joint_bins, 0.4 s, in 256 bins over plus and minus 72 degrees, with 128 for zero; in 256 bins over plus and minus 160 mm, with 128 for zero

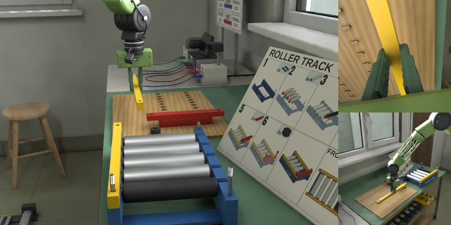R joints -13 55 87 0 37 134, 947 212 80, 1 0 -100, -86 51 0, 18. Torso joints 699. Base. Camera 248 -837 434, 59 74 -32, 78 -63 -2

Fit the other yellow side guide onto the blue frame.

135 120 137 128 128 116 1 128 128 128 128
